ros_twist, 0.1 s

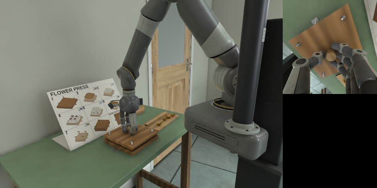R 425 237 868, 1 0 -100, 95 -30 1, 23, tips 0 -21 176, 30 13 175, 0 25 179, -30 12 175. Base. Camera -293 671 1279, 79 -55 -27, -58 -81 -3

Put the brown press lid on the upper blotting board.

twist: {linear: {x: 0.003, y: 0.004, z: -0.001}, angular: {x: 0.00, y: 0.00, z: 0.00}}
gripper: {position: 0.027}
thumb: {thumb_x: 0.000, thumb_y: -0.011, thumb_z: 0.000}
index: {index_x: 0.000, index_y: 0.010, index_z: 0.000}
middle: {middle_x: 0.000, middle_y: 0.012, middle_z: 0.000}
ring: {ring_x: 0.000, ring_y: 0.020, ring_z: 0.002}
cmd_vel: {linear: {x: 0.000, y: 0.000}, angular: {z: 0.00}}
